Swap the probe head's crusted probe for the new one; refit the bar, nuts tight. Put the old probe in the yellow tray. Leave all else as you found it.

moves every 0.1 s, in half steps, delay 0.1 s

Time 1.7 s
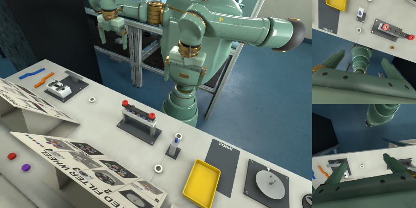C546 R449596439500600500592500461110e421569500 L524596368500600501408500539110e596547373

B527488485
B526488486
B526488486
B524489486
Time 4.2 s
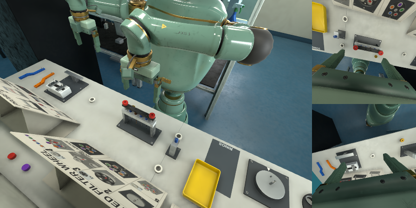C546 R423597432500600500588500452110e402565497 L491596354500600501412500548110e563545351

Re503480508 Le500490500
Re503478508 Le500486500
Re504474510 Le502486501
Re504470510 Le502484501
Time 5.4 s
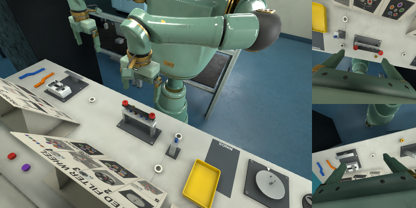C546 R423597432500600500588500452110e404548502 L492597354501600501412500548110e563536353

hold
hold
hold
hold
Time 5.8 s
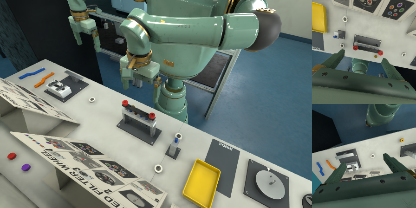C546 R423597432500600500588500452110e404548502 L491596354501600501412500548110e563536353

hold
R508502490500506500497 L516502498
R519506480500514500489 L534508497
R532512464500524500500 L558516491
R544516451500532500492 L579522487
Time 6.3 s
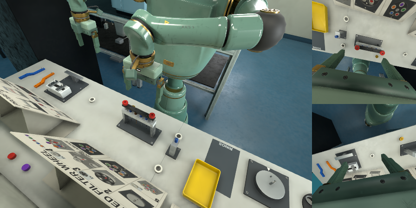C546 R426598429500600500584500445099e403550496 L496598353500600500412500548110e570537351

R549518444500534500500 L588526486
R550518441500536500491 L592526486500498500500
R550518443500538500500 L592526486
R547518444499538502492 L590526487
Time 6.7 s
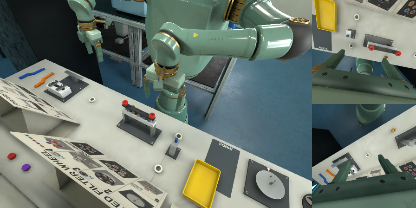C546 R436602416500600501566501425082e403553478 L516603350500600500412500547110e590540349

R550518443497536501500 L587526488
R550520443498536499492 L581524488
R549520444498536499500e524516430 L562518491
R548518442498536499491 L543512496
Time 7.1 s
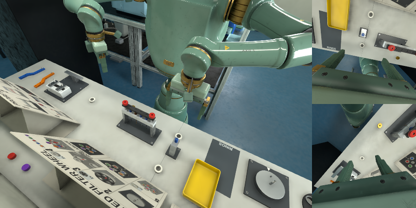C546 R447607403499600501542501409066e407555461 L534609347500600500412500547110e607544351

R547520444498538499500 L525506497
R548520442498538499492 L516504498
R552522437500536500500
R556522432500536500496
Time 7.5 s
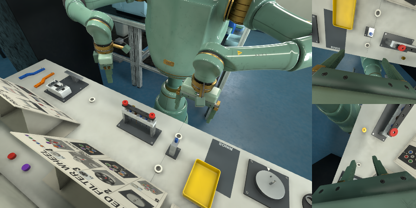C546 R457611390499600501515501401049e415557445 L539611346500600500412500547110e610544352

R560524427498532499500e557516430
R559524429498528499500e559516436
R549518444498522499500e550500447
R533512462497514501497e532480465
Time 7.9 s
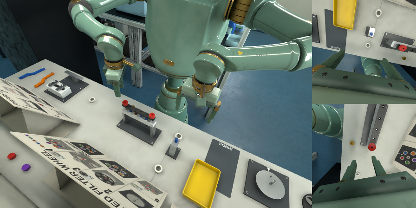C546 R470617374500600502491502400045e427558430 L539611346500600501412500547110e610544352

R519506475496508500500e520480478
R511504485498504499500e512490487
R507500494e508496492
Re500498500
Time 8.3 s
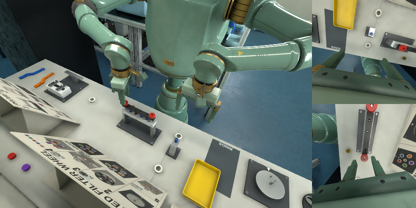C546 R474618369499600501485501401042e431555427 L539611346500600500412500547110e610544352

R500498500
hold
hold
R499506502500496500500
R497512503500490500497
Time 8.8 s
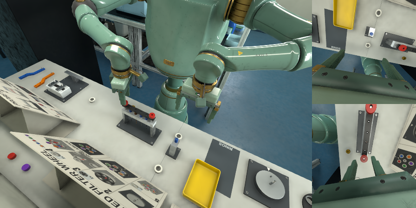C546 R474618369500600500486500401042e431556427 L539611346500600501412500547110e610544352

R494520504500486500507
R495524502498484499496
R497520501498486499500
R499514502500488500497
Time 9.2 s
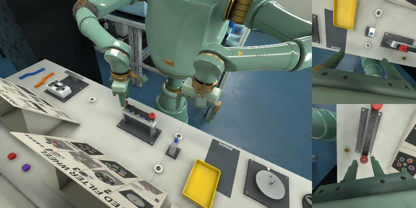C546 R473623369500600500497500400035e431559428 L539611346500600501412500547110e610544352

R501510503500492500500
R502506501500496500500
hold
hold
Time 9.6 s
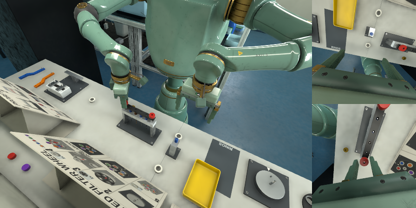C546 R473625369500600500502500400034e431560428 L539611346500600500412500547110e610544352

R499500502500500500466
hold
hold
hold
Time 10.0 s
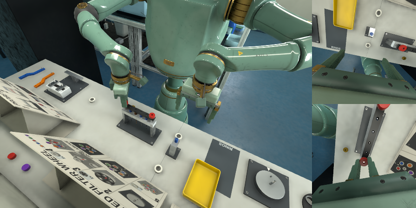C546 R473625369500600500502500400021e431560428 L539611346500600501412500547110e610544352

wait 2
R499500502500454500500 L500498500500542500460
R499500502500408500500 L500498500498584499460
R499500502500392500500 L499500502498598499460
R499500502500392500500 L501500503500600500472
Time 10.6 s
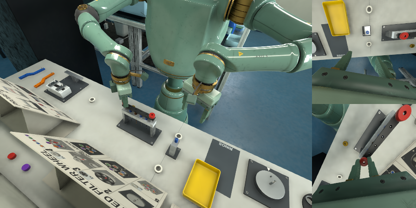C546 R473625369500600500554500416021e431563428 L539611346500600500446500584058e610546352

R499500502500394500500 L501498503500598500500
R498500504500392500500 L499498502498600499500
R498500504500394500500e503524508 L497498501498600499500
R498500504500392500500 L499500502498600499500
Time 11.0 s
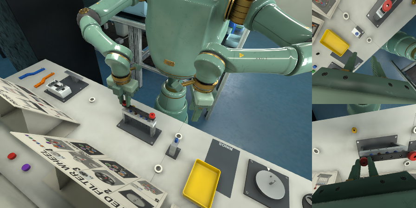C546 R473625369500600500598500481021e432567429 L539611346500600500519500598042e611550353

R498500504500392500500 L499500502500598500500
R498500504500394500500 L499498502498598499500
R498500504500394500500 L499498502498600499500
R497500503501392498500 L499498502499600497500
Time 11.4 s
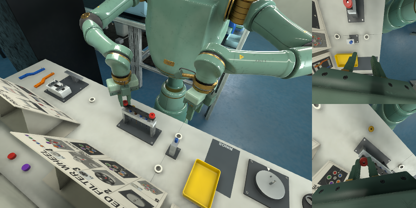C546 R473625369500600500581500559021e433570430 L539611346500600500582500558042e611553353

R497500503501392498500 L499500502499598497500
R497500503500394500500e506522507 L499500502500598500500
R497500503500394500500 L499498502500598500500
R497500503500392500500 L499498502498600499500
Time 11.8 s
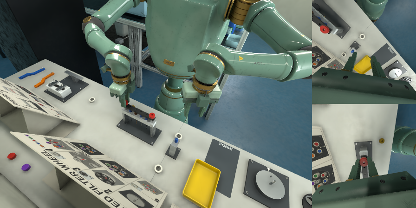C546 R473625369500600500513500599021e434574431 L539611346500600500599500486042e611557354

R497500503498392499500 L499498502498600499500
R497500503498394499500 L499500502500598500500
R497500503500394500500e508520506 L498500504500600500500
R497500503500394500500 L499498502498600499500
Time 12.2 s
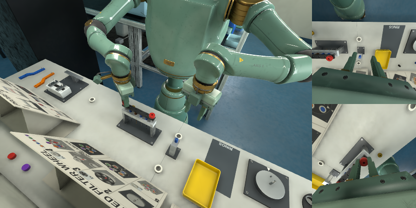C546 R473624369500600500436500577021e436578431 L539611346500600500562500421042e611560354

R497500503498394499500 L499498502498598499500
R497500503498394499500 L499500502498590499500e496524505
R497500503500392500500 L499500502500556500500
R497500503500392500500 L499498502500520500500
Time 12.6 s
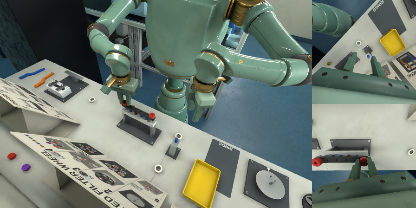C546 R473624369500600500400500506021e438581432 L539611346500600500504500400042e610564355

R497500501501394498500e513518505 L499498502
R497500501501394498500
R497500503501394498500
R497500503501408498515
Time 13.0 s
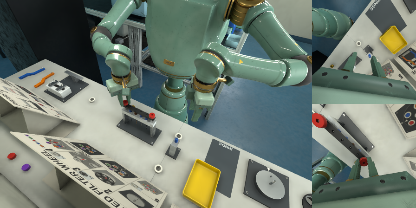C546 R473624369499600500427500431021e440584433 L539611346500600500503500400042e610564355

R498500504501482498510
R499500502500564500500
R500498500500602500500e493490497
R503498499500608500500
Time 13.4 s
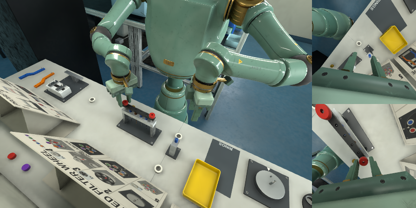C546 R473625370500600500412500453031e439583433 L539610346500600500503500400042e610564355

R502498501500608500500
R500498500500608500500
R499498502500606500500
R500498500500606500500e494488498
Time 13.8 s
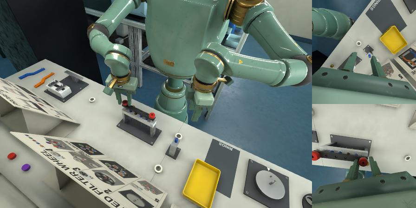C546 R473624369500600500405500532031e437580432 L539610346500600500503500400042e610564355

R502498501502608501500
R502500501502608501500
R500500500500606500500
R499498502500606500500
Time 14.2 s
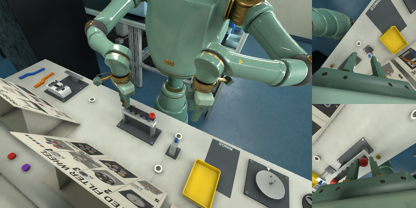C546 R473625369500600500459500591031e435576431 L539611346500600500503500400042e610564355

R499498502500606500500
R500498500502606501500e497490497
R502498501502606501500
R502498501500606500500
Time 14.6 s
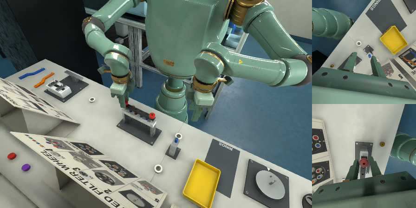C546 R473624369500600500538500592031e434573431 L539611346500600500503500400042e610564355

R500500500500608500500
R500500500500606500500
R500498500502606501500
R501498503502606501500
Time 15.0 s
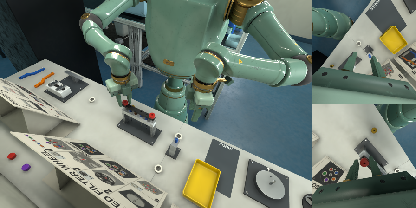C546 R473625369500600500594500535031e432569430 L539611346500600500503500400042e610564355

R499498502500606500500
R499498502500608500500e496488498
R500498500500606500500
R502500501500606500500
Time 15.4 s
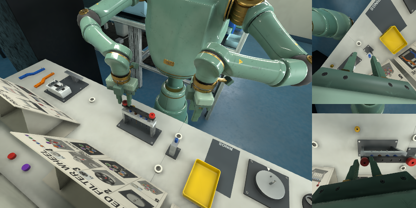C546 R473624369500600500590500456031e432565429 L539610346500600500503500400042e610564355

R502500501500606500500
R499498502500606500500
R499498502500606500500
R500498500500600500500
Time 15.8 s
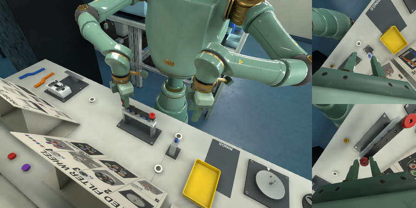C546 R473624369499600500529500404031e431561428 L539611346500600500503500400042e610564355

R500498500500562500500
hold
R502500501500502500500
hold
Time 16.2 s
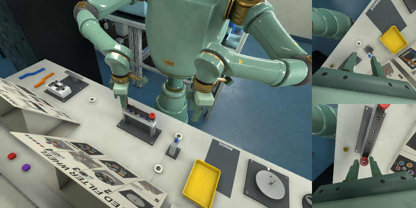C546 R473624369499600500502500400031e431559428 L539611346500600500503500400042e610564355

R500500500500492500469
R499498502500454500500
R499498502500414500500
R499500502500396500500e501526507
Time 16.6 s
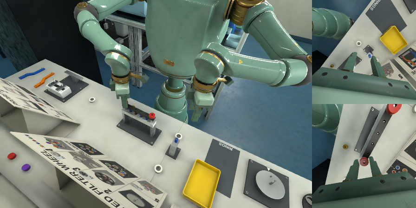C546 R473624369499600500536500407031e431561428 L539611346500600500503500400042e610564355

R500500500501394498500
R500500500500394500500
R499500502498394499500
R498500504500394500500
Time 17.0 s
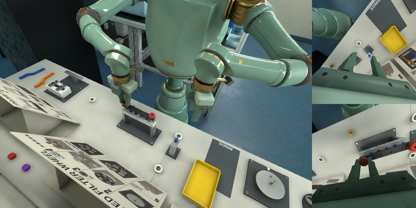C546 R473624369500600500593500462022e432566429 L539611346500600500503500400042e610564355

R498500504500394500500
R498500504500394500500
R498500504500394500500e504522506
R498500504500394500500
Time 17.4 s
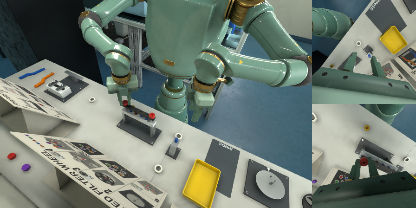C546 R473624369500600500591500541022e433569430 L539611346500600500503500400042e610564355

R497500503500392500500
R497500503500392500500
R497500503501394498500
R497500503501394498500
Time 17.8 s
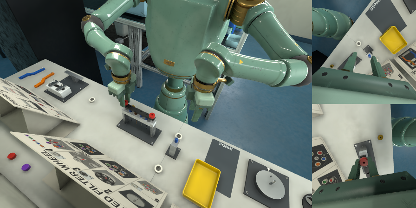C546 R473624369500600500532500595022e434573430 L539611346500600500503500400042e610564355

R497500503500394500500e508522506
R497500503500394500500
R497500503500392500500
R497500503498394499500
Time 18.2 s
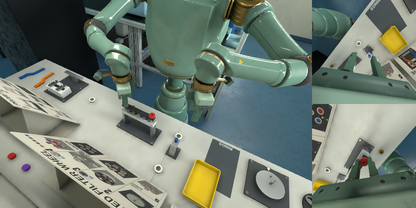C546 R473624369500600500453500588022e436577431 L539611346500600500503500400042e610564355

R497500503498394499500
R497500503500394500500
R497500503500394500500e511520505
R497500503498392499500
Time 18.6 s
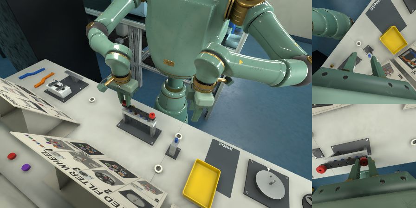C546 R473624369500600501403500526022e437580432 L539611346500600500503500400042e610564355

R497500503499394497500
R497500503501394498500
R497500503500394500500
R497500503500392500500e513520505
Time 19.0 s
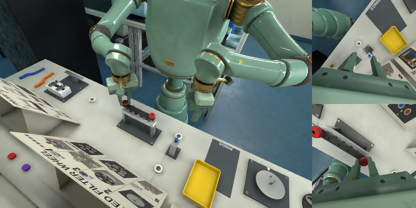C546 R473624369500600500415500447022e439583432 L539611346500600500503500400042e610564355

R497500503501408498515
R497500503501484498509
R499500502500564500500
R502498501499600502500
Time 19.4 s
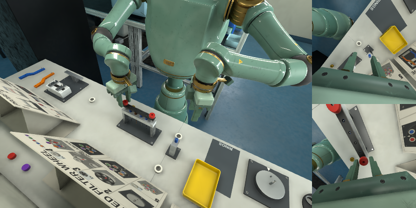C546 R472624370500600500423500436031e440584433 L539610346500600500503500400042e610564355

R503498499500608500500
R502498501500608500500e493488497
R499500502500606500500
R500498500500606500500
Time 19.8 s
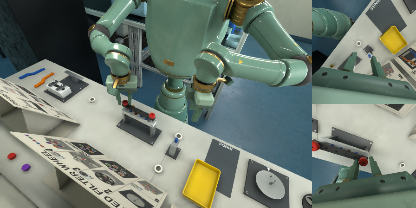C546 R473624369500600500401500512031e437581432 L539611346500600500503500400042e610564355

R500498500502606501500
R502500501502606501500
R502498501500606500500e491488501
R499498502500606500500
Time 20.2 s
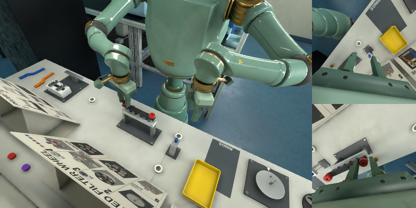C546 R473624369500600500441500580031e435577432 L539611346500600500503500400042e610564355

R499498502500608500500
R500498500500608500500
R500500500502606501500
R502500501502606501500e497488497
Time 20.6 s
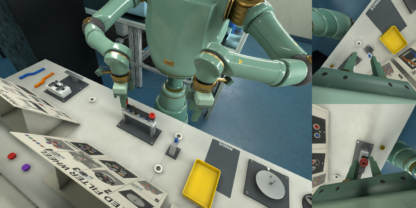C546 R473624369500600500519500598031e434573431 L539611346500600500503500400042e610564355

R502498501500606500500
R500498500500608500500
R499498502502608501500
R500498500500608500500
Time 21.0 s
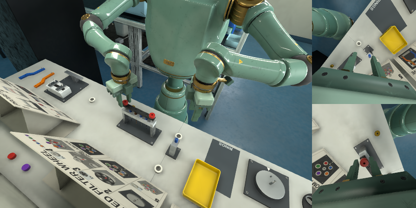C546 R473624369500600500585500553031e432570430 L539611346500600500503500400042e610564355

R502500501500606500500
R499498502500606500500
R499498502500606500500e497488497
R500498500500606500500
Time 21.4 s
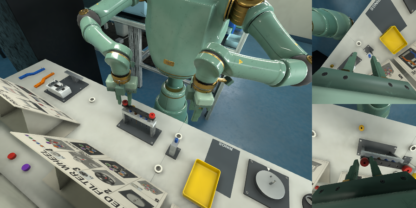C546 R473624369499600499597500474031e431566429 L539611346500600500503500400042e610564355

R502500501500606500500
R502498501501606498500
R501500503501606498500
R499498502500608500500
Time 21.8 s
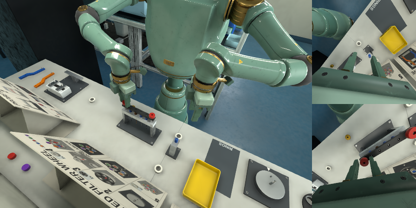C546 R473624369500600500548500412031e431562428 L539611346500600500503500400042e610564355

R500498500502600501500
R500498500500560500500
R500500500500520500500
R500500500500504500500
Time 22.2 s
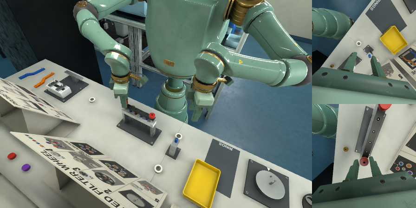C546 R473624369500600500502500400031e431559428 L539611346500600500503500400042e610564355

hold
hold
R501498503500454500469
R499498502500408500500e499522508
R499498502498394499500
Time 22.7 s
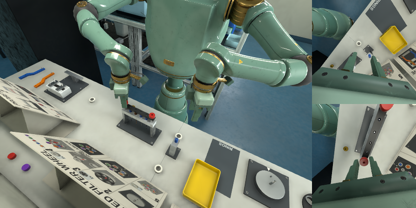C546 R473624369500600500525500403022e431561428 L539611346500600500503500400042e610564355

R499498502498392499500
R499498502500392500500
R498498504500392500500
R498498504500392500500
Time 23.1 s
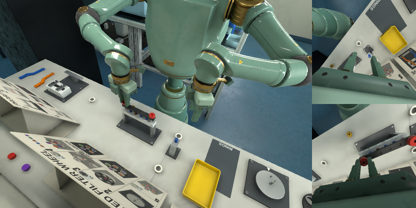C546 R473624369500600500588500452021e431565429 L539611346500600500503500400042e610564355

R498500504500394500500
R498500504500392500500e506524507
R498500504500394500500
R498500504500394500500
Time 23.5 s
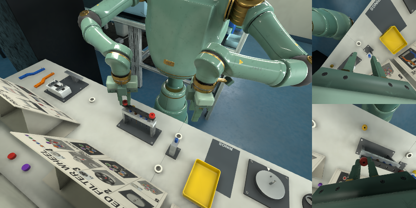C546 R473624369500600500595500532021e433569430 L539611346500600500503500400042e610564355

R497500503501392498500
R497500503501392498500
R497500503500394500500
R497500503500394500500e506522507
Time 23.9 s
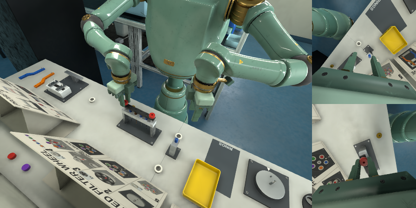C546 R473624369500600500542500591021e434572430 L539611346500600500503500400042e610564355

R497500503500392500500
R497500503500392500500
R497500503498392499500
R497500503498394499500
